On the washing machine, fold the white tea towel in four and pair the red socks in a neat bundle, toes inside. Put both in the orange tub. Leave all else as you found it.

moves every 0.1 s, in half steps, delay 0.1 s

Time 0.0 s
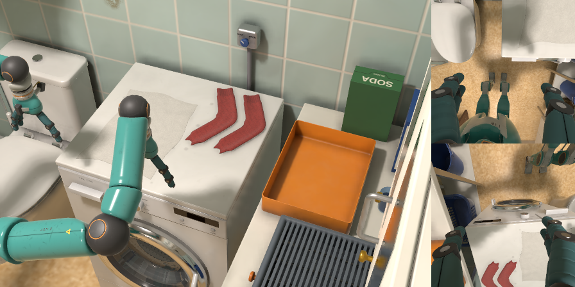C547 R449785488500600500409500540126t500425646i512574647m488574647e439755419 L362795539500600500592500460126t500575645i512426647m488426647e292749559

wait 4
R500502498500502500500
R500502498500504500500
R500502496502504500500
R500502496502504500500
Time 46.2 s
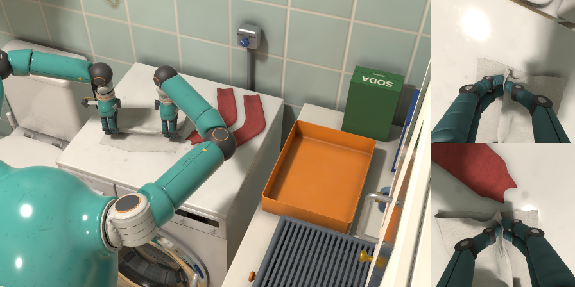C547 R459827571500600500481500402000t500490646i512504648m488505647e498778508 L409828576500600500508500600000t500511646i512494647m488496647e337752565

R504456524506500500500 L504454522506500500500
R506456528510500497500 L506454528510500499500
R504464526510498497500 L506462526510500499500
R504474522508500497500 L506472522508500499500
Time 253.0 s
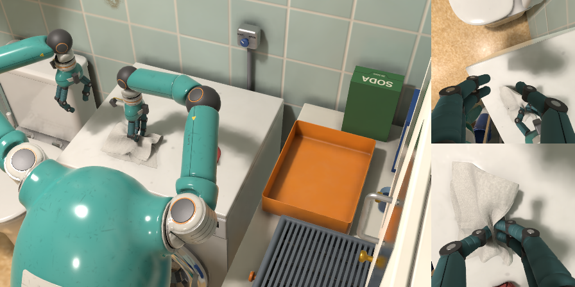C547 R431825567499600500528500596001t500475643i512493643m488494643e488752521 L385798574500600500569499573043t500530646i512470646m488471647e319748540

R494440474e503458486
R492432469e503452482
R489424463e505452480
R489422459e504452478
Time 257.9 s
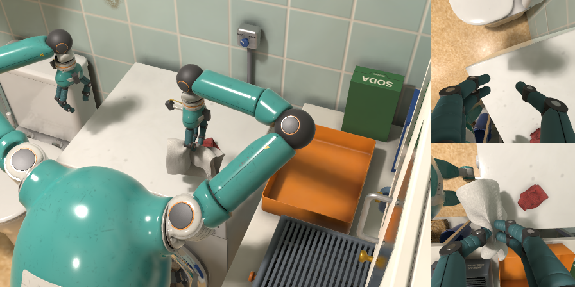C547 R485785516501600504536496593001t500475643i512493643m488494643e545731470 L385798574500600500569499573043t500530646i512470646m488471647e319749540

R613492432e548548380
R613496432
R611498432
R611498432
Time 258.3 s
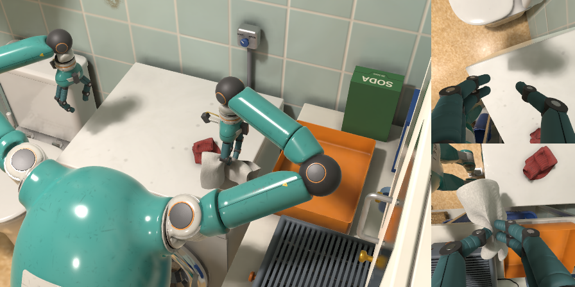C547 R510784502501600503537496593001t500475643i512493643m488494643e556742444 L385798574500600500569499573043t500530646i512470646m488471647e319748540

R612498434
R612498434500500500500
R612498434
R604500438
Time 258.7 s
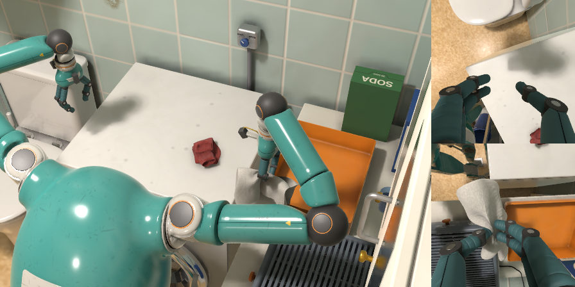C547 R536784485500600504537496593001t500475643i512493643m488494643e555757416 L385798574500600500569499573043t500530646i512470646m488471647e319748540

R592504445498500498500
R572520463496500498500e479502455
R549536482e480486469
R530550506496500500500e489482489
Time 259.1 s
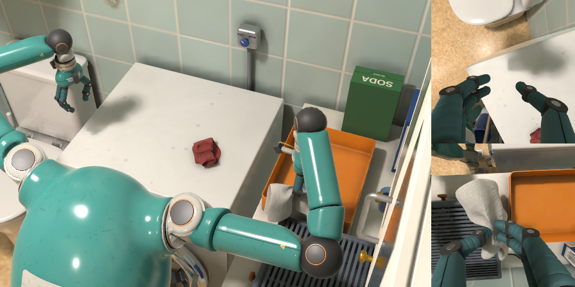C547 R554787475500600502537498593001t500475643i512493643m488494643e551759405 L385798574500600501569499573043t500530646i512470646m488471647e319748540

R520558525496500500500
R517556541494500500500
R520552553492500503500
R522548559492500503500
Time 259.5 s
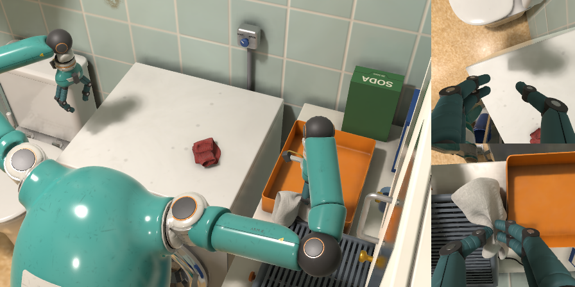C547 R559798481499600498537502593001t500475643i512493643m488494643e553756411 L385798574500600501569499573043t500530646i512470646m488471647e319748540

R524546558494500502500
R524546560494500502500
R524546560492500503500
R522546559492500503500
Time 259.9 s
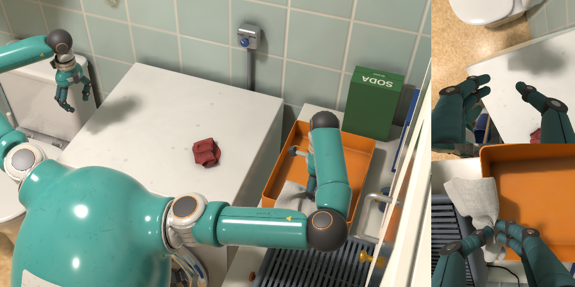C547 R563807492497600493537507593001t500475643i512493643m488494643e557755422 L385798574500600501569499573043t500530646i512470646m488471647e319748540

R524546558492500503500
R524542556492500503500
R522540557492500503500
R520532551494500500500e503508566
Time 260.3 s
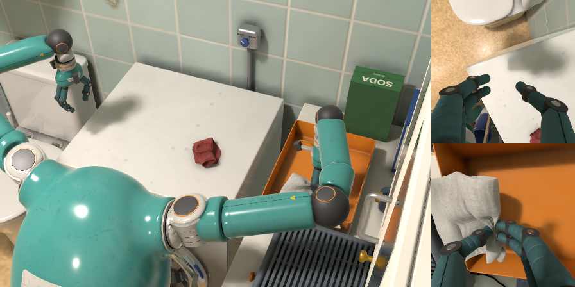C547 R568817505494599487537515592001t500475643i512493643m488494643e560756439 L385798574500600501569499573043t500530646i512470646m488471647e319748540

R517526545494500500500e498504560
R517520543494500502500
R517518543494500502500
R517518539494500502500
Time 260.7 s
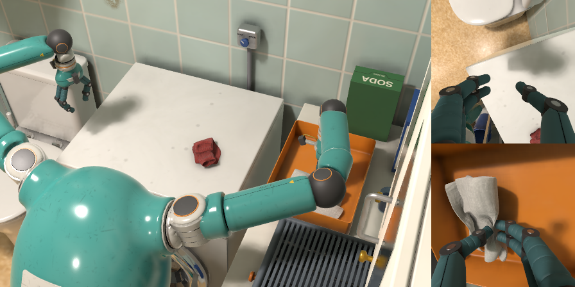C547 R573824516492598481536521591001t500475643i512493643m488494643e560759457 L385798574500600501569499573043t500530646i512470646m488471647e319748540

R513516535494500502500
R507508520496500500500
R502502506
hold
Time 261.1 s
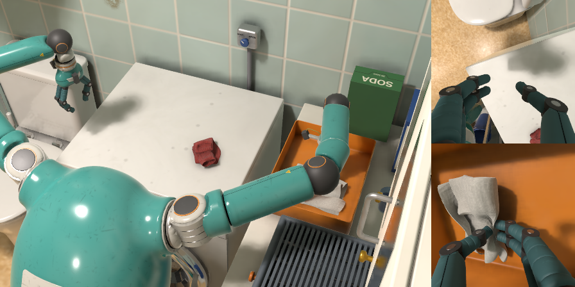C547 R575826522491597477536525590001t500475643i512493643m488494643e559761464 L385798574500600501569500573043t500530646i512470646m488471647e319748540

R500500500
hold
hold
hold
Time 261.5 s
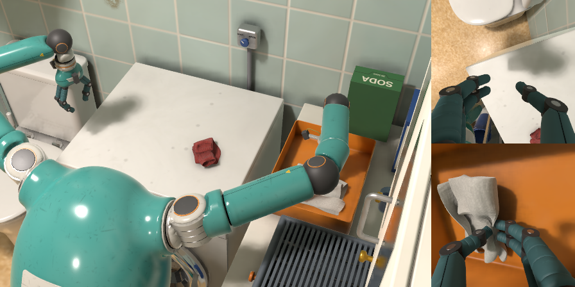C547 R575826522491597478536524590001t500475643i512493643m488494643e559761464 L385798574500600501569499573043t500530646i512470646m488471647e319748540

hold
R498482494504500498500
R495464486506500498500
R493450480506500498500
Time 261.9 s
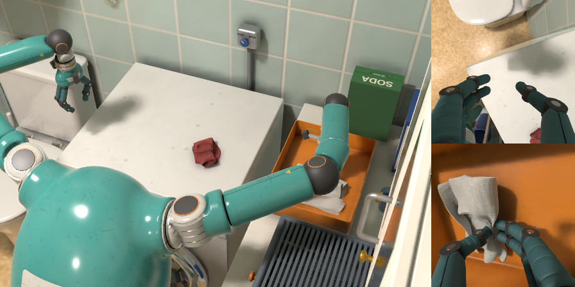C547 R575824521492597479536522591001t500475643i512493643m488494643e560759461 L385798574500600500569500573043t500530646i512470646m488471647e319748540

R490448479506500498500
R490448477508500497500
R490448475510500497500
R488446471512500495500
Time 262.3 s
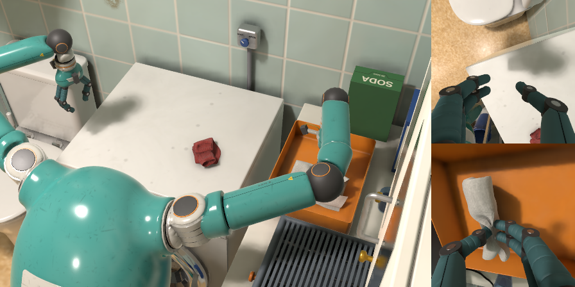C547 R573814517494598484536517591001t500475643i512493643m488494643e560756454 L385798574500600500569499573043t500530646i512470646m488471647e319748540

R488444469512500495500
R488444467510500497500
R488446467508500497500
R486446469508500497500
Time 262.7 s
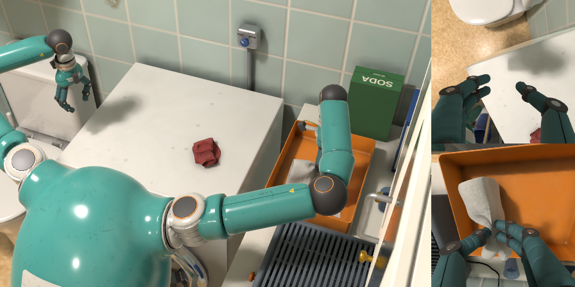C547 R571802511497600492537508593001t500475643i512493643m488494643e560754442 L385798574500600500569499573043t500530646i512470646m488471647e319748540

R486446469510500497500
R488454473508500497500
R493466480506500498500
R495482490
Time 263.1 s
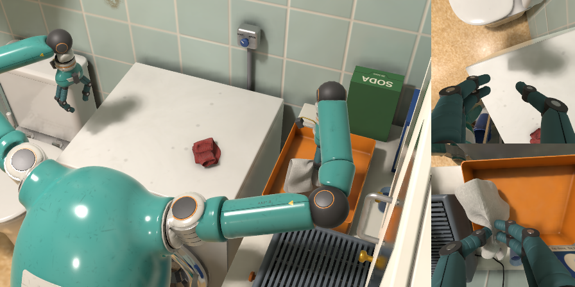C547 R568791504500600499537501593001t500475643i512493643m488494643e559752433 L385798574500600500569499573043t500530646i512470646m488471647e319748540

hold
hold
hold
hold
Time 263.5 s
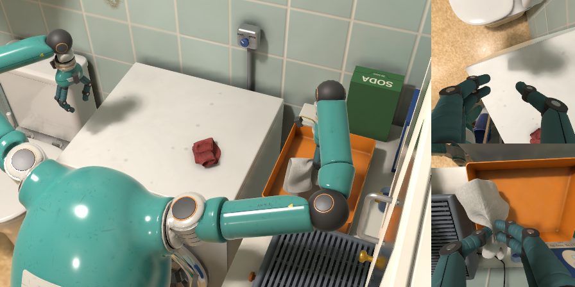C547 R567789503500600500537500593001t500475643i512493643m488494644e559752432 L385798574500600500569499573043t500530646i512470646m488471647e319748540

hold
hold
hold
hold
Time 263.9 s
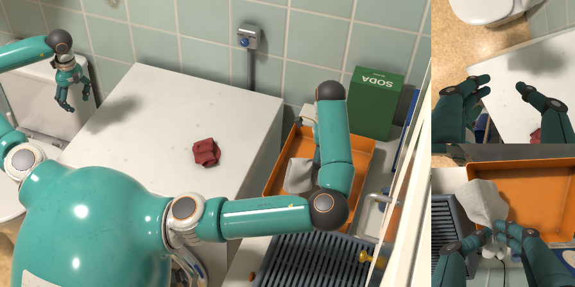C547 R567789503500600500537500593001t500475643i512493643m488494644e559752432 L385798574500600501569499573043t500530646i512470646m488471647e319748540

hold
hold
hold
hold
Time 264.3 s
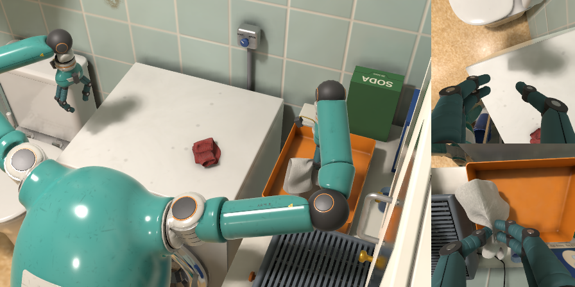C547 R567789503500600500537500593001t500475643i512493643m488494644e559752432 L385798574500600501569499573043t500530646i512470646m488471647e319748540

hold
hold
hold
hold
